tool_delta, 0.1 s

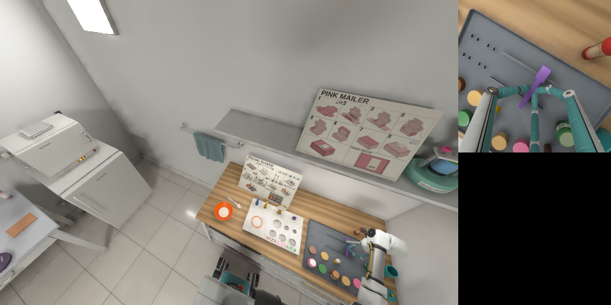R 748 1127 196, -10 99 14, 89 15 -43, 5, tips 0 -15 199, 3 4 199, -5 4 198. Base. Camera 1163, -1 74 67, 100 1 0

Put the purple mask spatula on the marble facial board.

R506440489497530495503t500517494i484483490m514489493 B500500500
